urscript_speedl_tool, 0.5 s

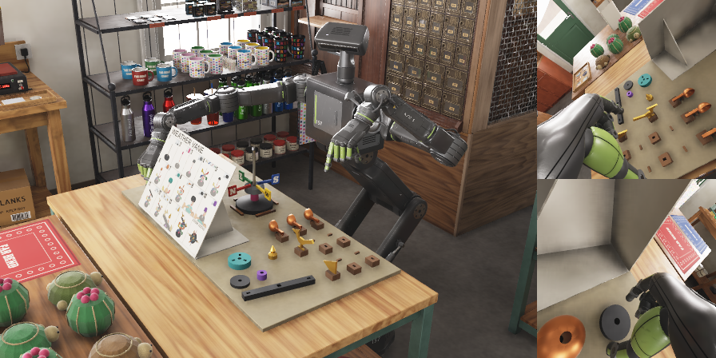R -410 960 2018, 0 100 2, -44 2 -90, 44, tips 15 6 125, 15 87 125, 6 43 74, -10 40 66, -22 39 60. L 219 735 1670, 0 100 0, 83 0 55, 72, tips 15 12 123, 15 -106 124, 6 -43 74, -10 -40 66, -22 -39 60. Base. Camera 1008, 0 42 91, 100 0 0

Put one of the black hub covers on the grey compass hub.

speedl(in_tool([-0.001, 0.001, 0.024, -0.03, 0.01, 0.00]), a=5) # right
rq_move(138) # right
set_thumb([0.000, 0.000, 0.000]) # right
set_index([0.000, 0.000, 0.000]) # right
set_middle([0.000, 0.000, 0.000]) # right
set_ring([0.000, 0.000, 0.000]) # right
set_little([0.000, 0.000, 0.000]) # right
speedl(in_tool([0.000, 0.000, 0.000, 0.00, 0.00, 0.00]), a=5) # left
rq_move(65) # left
set_thumb([0.000, 0.000, 0.000]) # left
set_index([0.000, 0.000, 0.000]) # left
set_middle([0.000, 0.000, 0.000]) # left
set_ring([0.000, 0.000, 0.000]) # left
set_little([0.000, 0.000, 0.000]) # left
set_base([0.000, 0.000, 0.000])
